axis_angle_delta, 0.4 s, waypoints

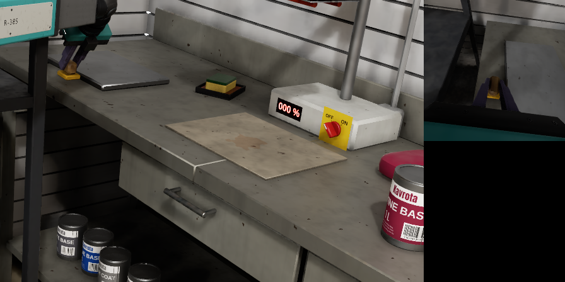R 659 496 932, 4 63 -77, 100 -7 0, 27. Camera -360 -1209 1464, 65 68 -34, 75 -65 12

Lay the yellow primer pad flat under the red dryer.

position: 0.8 -15.0 3.1; rotation: 0.00 0.01 -1.00 18.6; gripper: 0.0
